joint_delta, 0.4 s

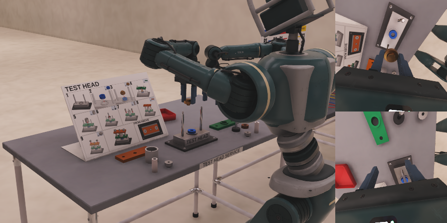R joints 98 35 -95 95 -83 89 -25, 480 -138 154, 0 0 -100, -100 8 0, 70. L joints 108 19 -101 92 107 -85 -9, 452 33 191, 0 0 -100, -99 -17 0, 35. Torso joints 376. Base. Camera -645 1149 628, 71 -64 -30, -67 -74 0

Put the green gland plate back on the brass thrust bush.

R457609476491453459354500 L448454470476459555528465 B500500500
